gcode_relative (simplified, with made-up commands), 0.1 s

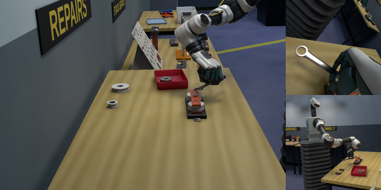R 300 -355 58, 3 0 -100, -13 99 0, 3, tips 18 33 107, 19 58 108, 7 44 68, -10 41 61, -21 40 55. Base. Camera 1422 557 534, -61 -72 -33, -75 66 -4

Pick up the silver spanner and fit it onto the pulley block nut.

G91 G1 X5.7 Y-1.7 Z2.5 A0.1 B0.0 C-0.5 S0.0
